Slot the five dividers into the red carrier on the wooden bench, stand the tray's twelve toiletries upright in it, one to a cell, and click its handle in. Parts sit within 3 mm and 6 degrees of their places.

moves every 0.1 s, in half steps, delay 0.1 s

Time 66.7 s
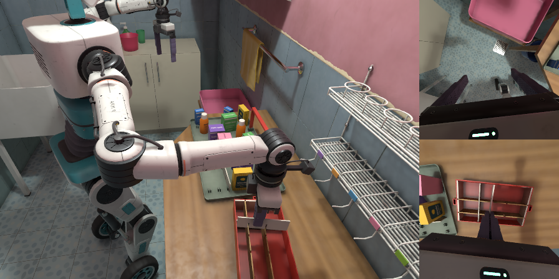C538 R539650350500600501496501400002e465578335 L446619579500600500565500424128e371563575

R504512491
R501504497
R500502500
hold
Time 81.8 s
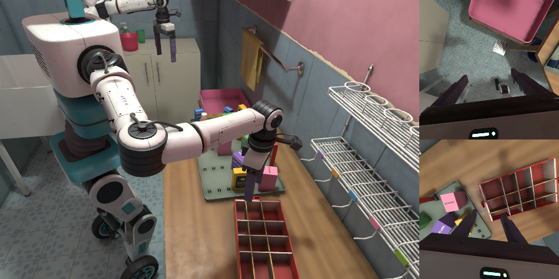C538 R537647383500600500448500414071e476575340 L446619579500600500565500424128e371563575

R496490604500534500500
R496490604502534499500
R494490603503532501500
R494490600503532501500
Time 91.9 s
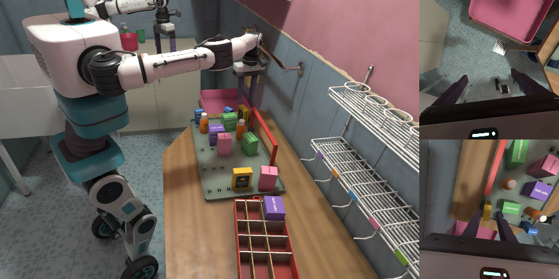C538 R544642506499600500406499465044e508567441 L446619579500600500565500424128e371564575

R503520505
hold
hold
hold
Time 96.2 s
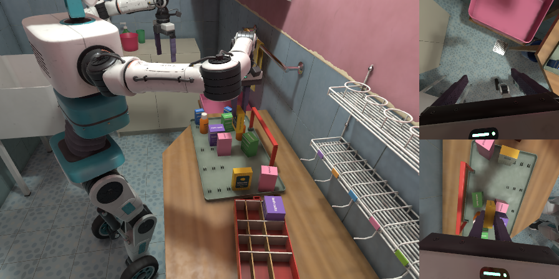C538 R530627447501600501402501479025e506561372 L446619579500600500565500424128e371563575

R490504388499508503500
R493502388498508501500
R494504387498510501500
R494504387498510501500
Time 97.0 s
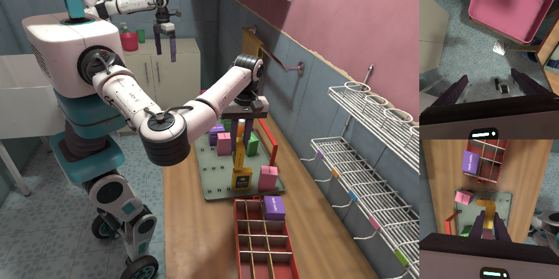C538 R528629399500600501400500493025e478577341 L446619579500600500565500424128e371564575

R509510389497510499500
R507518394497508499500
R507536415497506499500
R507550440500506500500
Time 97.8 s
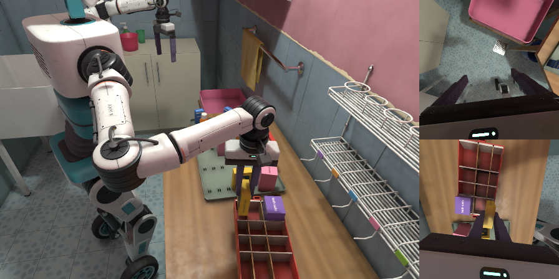C538 R530642370500600500400499501025e463581335 L446619579500600500565500424128e371564575

R498500501
hold
hold
hold
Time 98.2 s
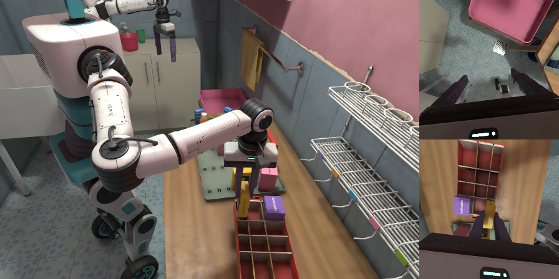C538 R529642370500600500400500502025e463581335 L446619579500600500565500424128e371564575

R500506500
R500516500
R498532501
R498542501
R500544500
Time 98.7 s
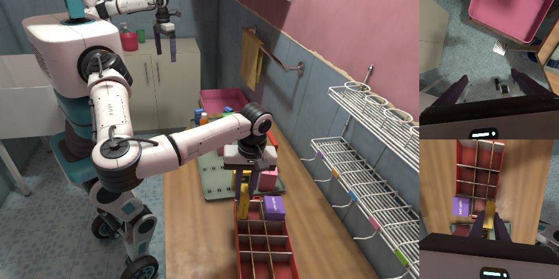C538 R529647370500600500400500501025e463580335 L446619579500600500565500424128e371564575

R502540499
R502528499
R500518500500500500513
hold
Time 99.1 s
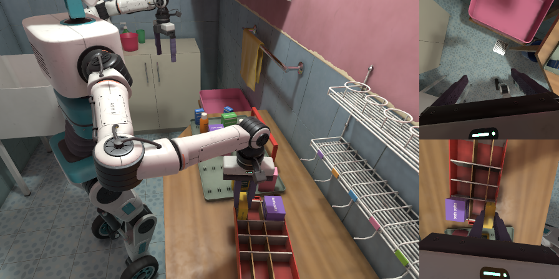C538 R530655370500600500400500502025e463580335 L446619579500600500565500424128e371564575

hold
R500500500
hold
hold
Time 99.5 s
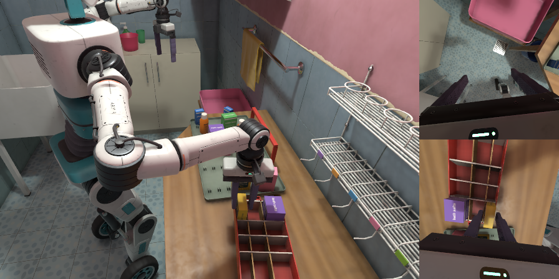C538 R529656370500600500400500501038e463580335 L446619579500600500565500424128e371564575

hold
R500490500
R499478503
R498462513500498500500e504506503
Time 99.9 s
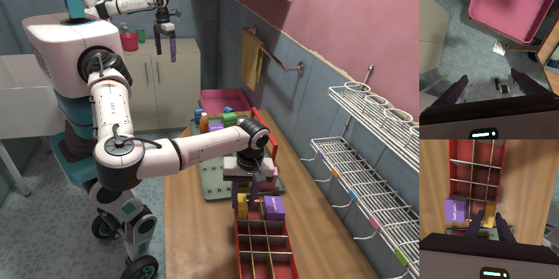C538 R529654370500600500400500501038e463580335 L446619579500600500565500424128e371564575

R499452528500496500506
R500454555500492500500
R498464582500488500500
R498476598500484500500
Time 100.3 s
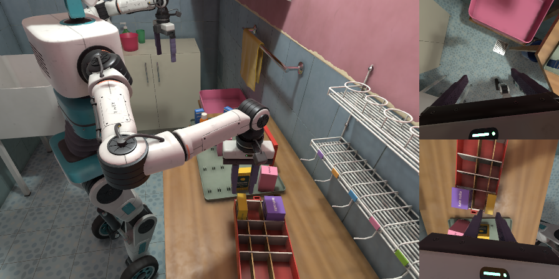C538 R529644381501600500400501496044e468579337 L446619579500600500565500424128e371564575

R498488603501484502500
R497496606501484502500
R497498606500484500500
R497500606500484500500
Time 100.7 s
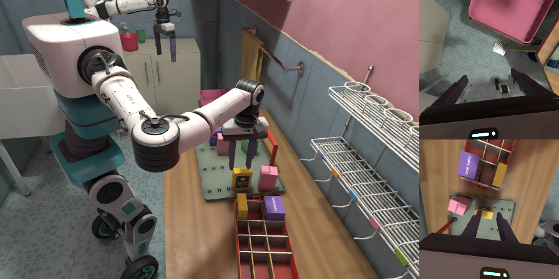C538 R529642404500600499401500483044e483573345 L446619579500600500565500424128e371564575

R497502606503484501500
R496504604503482501500
R496504604502482499500
R497502606502484499500e559472577
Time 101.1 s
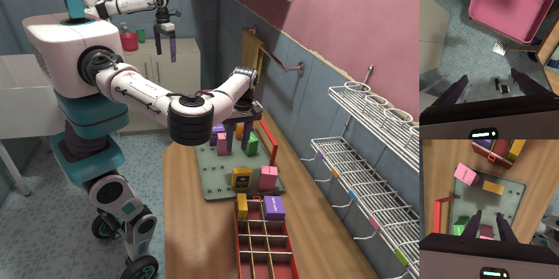C538 R528643427500600500404500471044e498568359 L446619579500600500565500424128e371564575

R499502605500484500500e556472584
R499502605502484499500e549476587
R497502606502484499500e542482591
R496502604502484499500e536484597
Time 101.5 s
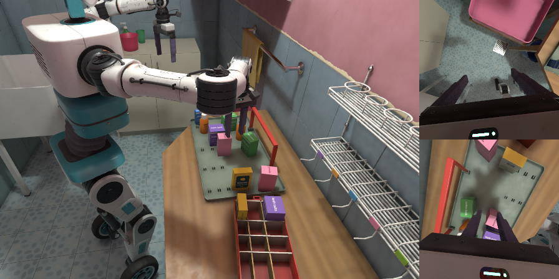C538 R528644450500600500409500459044e509563379 L446619579500600500565500424128e371563575

R497504606502484499500
R497502606502484499500
R499502605500484500500
R499502605500484500500
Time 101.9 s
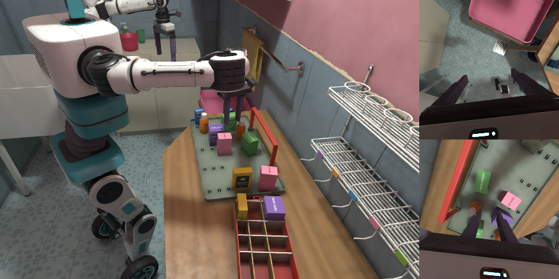C538 R527644473500600499414499449044e514561401 L446619579500600500565500424128e371564575

R496504604502484499500
R496502604502484499500
R498504603502484499500
R500508593502486499500
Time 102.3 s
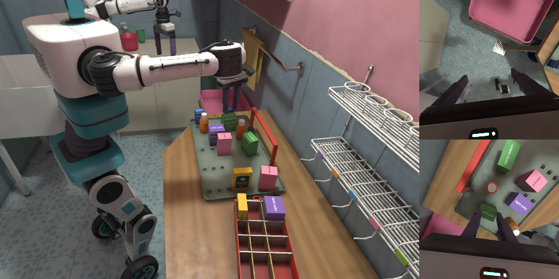C538 R527645496500600499421499439044e513563424 L446619579500600500565500424128e371564575

R498512578502488499500
R500516552502490499500
R503518530
R502512512
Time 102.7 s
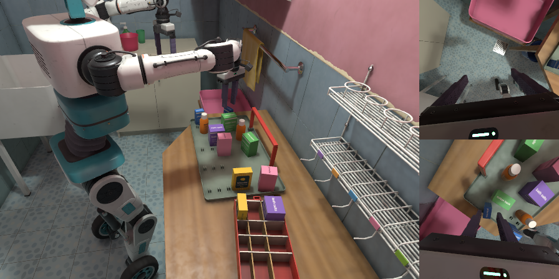C538 R526648508499600499426499433044e509567437 L446619579500600500565500424128e371564575

R502506504
hold
hold
hold
R502508499
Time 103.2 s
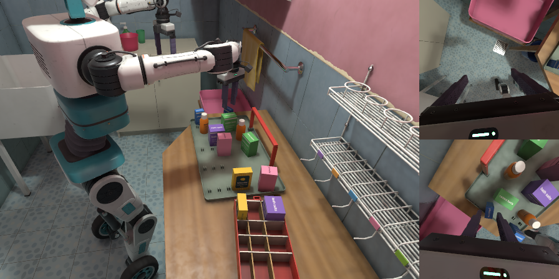C538 R527649509500600500426500433044e509567437 L446619579500600500565500424128e371564575

R502518499
R500532500
R500542500
R500538500
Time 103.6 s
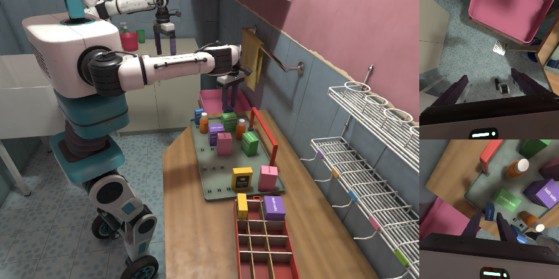C538 R527656508500600500425499433044e509571438 L446619579500600500565500424128e371564575

R500524500
R500512500
hold
hold
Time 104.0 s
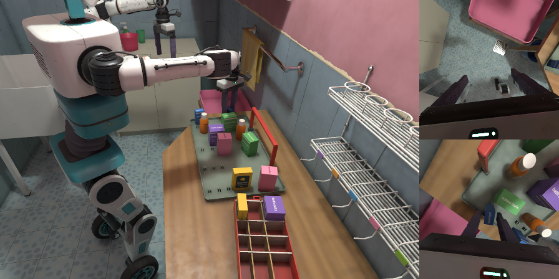C538 R527659509500600500426500433044e509572438 L446619579500600500565500424128e371564575

R502498499502500499477
hold
R500500500500500500500
hold
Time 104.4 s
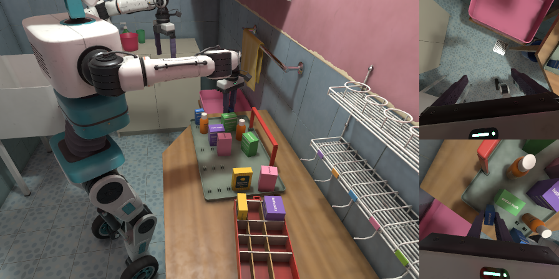C538 R527659508500600500425500433025e509572438 L446619579500600500565500424128e371564575

hold
hold
R500490500
R500478500
R500456500
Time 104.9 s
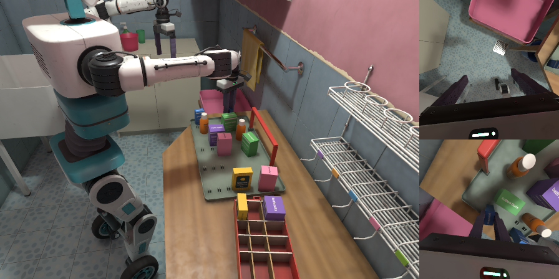C538 R527657509500600500426500433025e509571438 L446619579500600500565500424128e371564575

R499436498
R501414493e503448485
R500406479498504501500
R501422447498508501500
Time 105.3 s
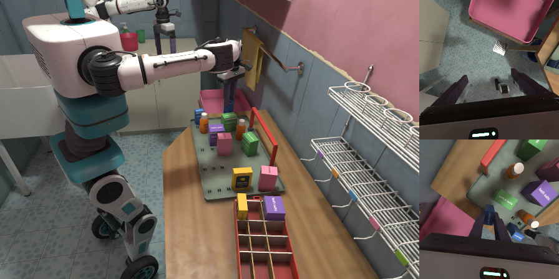C538 R527642507500600500425501433025e510561434 L446619579500600500565500424128e371563575

R502448418500512500500
R503472399501514502500
R503488390499514503500
R503496390496514502500
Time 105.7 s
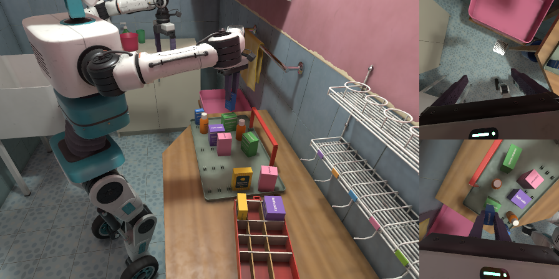C538 R527632489501600501420501441025e514556412 L446619579500600500565500424128e371564575

R501500391496516502500
R501502391498516501500
R503500390498516501500
R503500390498516501500
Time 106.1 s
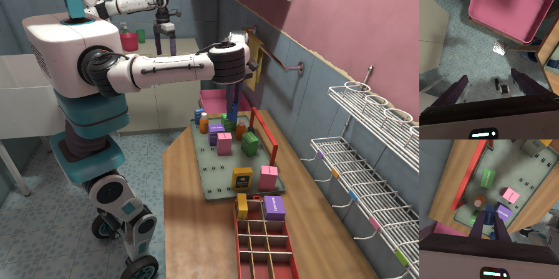C538 R527631466501600501413501450025e512558389 L446619579500600500565500424128e371564575

R503500390498514501500
R503500390498514501500
R503500390498516501500
R502500393498516501500
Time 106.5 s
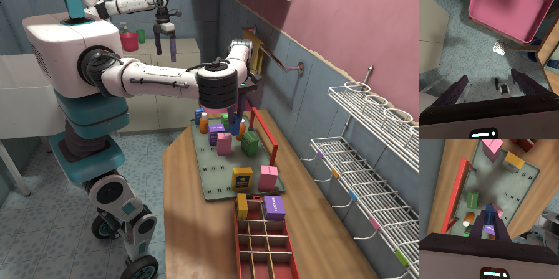C538 R528631442500600500408501460025e504563367 L446619579500600500565500424128e371564575

R502500393498514501500
R501500391498514501500
R503498390498514501500
R504498392498516501500
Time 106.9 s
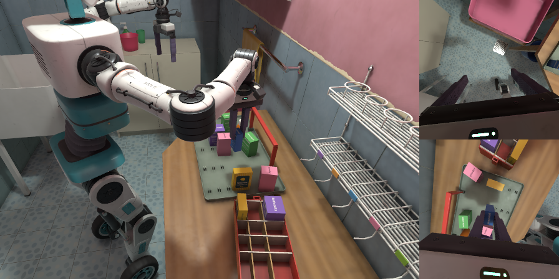C538 R528631418500600500404500471025e490570350 L446619579500600500565500424128e371564575

R502500393500516500500e433544450
R504500392499514498500
R502500393498514501500
R501500391498516501500
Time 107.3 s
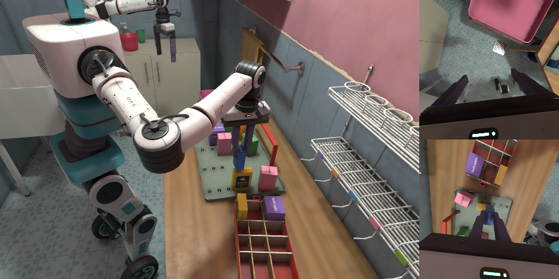C538 R529631394500600501402501482025e475579340 L446619579500600500565500424128e371564575

R504500392498516501500e442508472
R504500392498516501500e448486475
R503498394497514499500e452474478
R503500403497512499500e457482482
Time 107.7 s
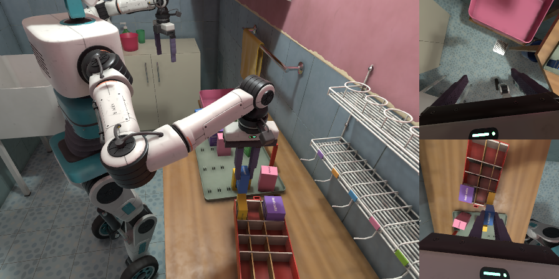C538 R529631371499600501400499494025e463578335 L446619579500600500565500424128e371564575

R503504417497512499500
R502514444
R501522472500504500500
R502516490
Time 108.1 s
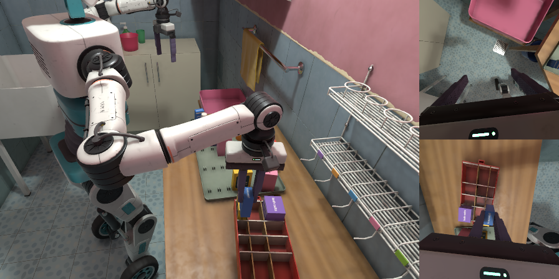C538 R529633355500600500400500501025e458577333 L446619579500600500565500424128e371564575

hold
hold
hold
hold
R500508500
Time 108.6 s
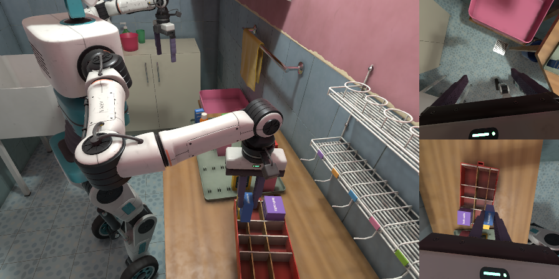C538 R529634355500600500400500501025e458577333 L446619579500600500565500424128e371564575

R499520498499500498500
R501538497
R499552498e496510500
R500564500
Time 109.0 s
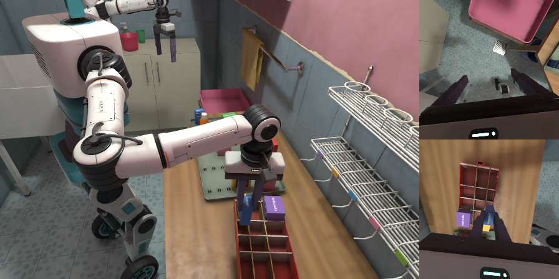C538 R529640354500600500400500501025e457578333 L446619579500600500565500424128e371563575

R501568502
R500562500
R500552500
R500536500e503506501
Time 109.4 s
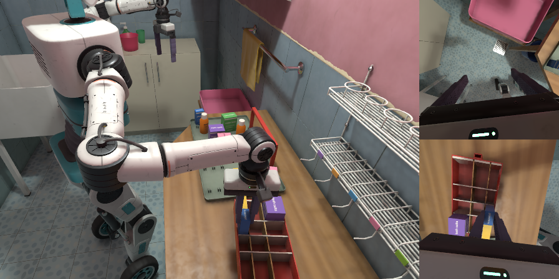C538 R529654354500600500400500501025e458578333 L446619579500600500565500424128e371563575

R500520500500500500513e500506500
R500508500e498508501
Re500500500
hold
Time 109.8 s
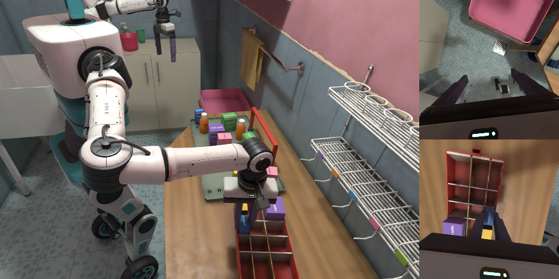C538 R529658354500600500400500501025e458579333 L446619579500600500565500424128e371564575

hold
hold
hold
hold
R500492500
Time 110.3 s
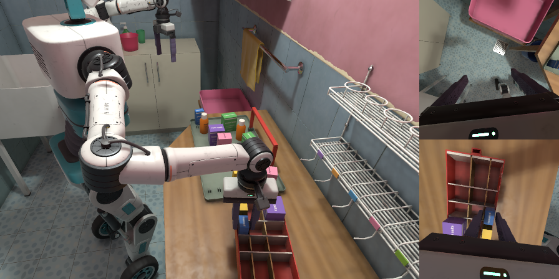C538 R529658354500600500400500501038e458579333 L446619579500600500565500424128e371564575

R500480500
R501462502
R504448507500502500533
R517448532500504500500e522498507
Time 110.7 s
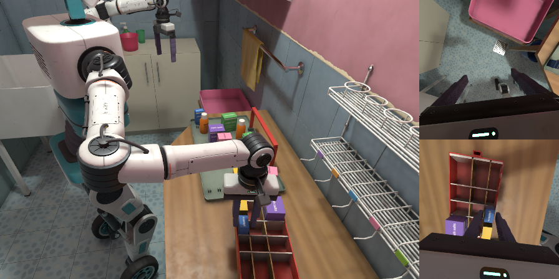C538 R529652355500600500400500501038e458578333 L446619579500600500565500424128e371564575

R533460562500504500500e549494515
R545478580500506500500e567490523
R547492588501508502500e575488530
R548498590500508500500e579484537
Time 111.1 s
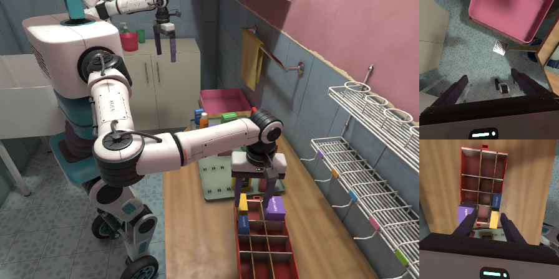C538 R537645368500600500400500506071e471576338 L446619579500600500565500424128e371564575

R547502588500506500500
R548502590500506500500
R546504587500508500500
R543504577502506499500
